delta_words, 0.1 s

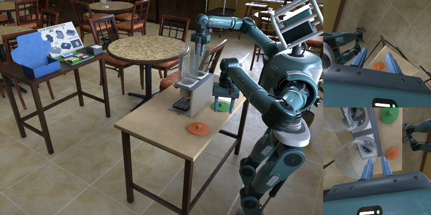R 242 575 1638, -1 100 0, 83 1 -55, 24. L 278 617 1020, 0 100 0, -98 1 20, 55. Base. Camera 1009, 0 51 86, 100 -1 0

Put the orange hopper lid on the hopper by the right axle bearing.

R up 4 tipaway 0 L right 0 B500500500
